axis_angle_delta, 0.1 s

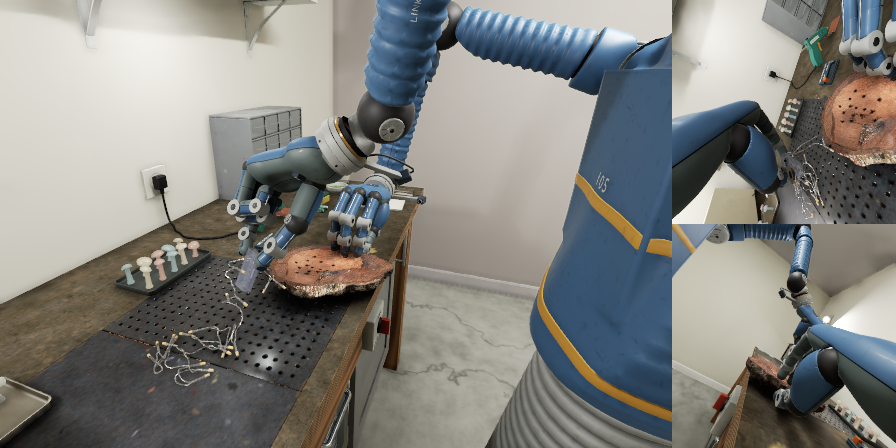R 574 -33 51, 6 71 -70, 6 70 71, 23, tips 27 51 197, 37 100 199, 7 100 200, -22 96 193. L 688 215 152, 32 45 -83, -89 45 -10, 13, tips 27 -49 198, 28 -102 199, 11 -72 101, -19 -69 90. Camera 370 699 439, 31 -87 -39, -94 -33 0

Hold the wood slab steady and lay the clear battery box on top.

right position: 0.0 0.0 -0.1; rotation: -0.79 0.55 -0.26 0.3; gripper: 0.8; thumb: 0.0 0.2 0.0; index: 0.0 0.0 0.0; middle: 0.0 -0.4 -0.1; ring: 0.0 -0.1 0.0
left position: -0.6 -1.7 1.8; rotation: -0.72 0.24 0.65 10.7; gripper: 0.0; thumb: 0.1 -0.8 -0.2; index: 0.1 0.8 -0.2; middle: 0.0 0.0 0.0; ring: 0.0 0.1 0.0
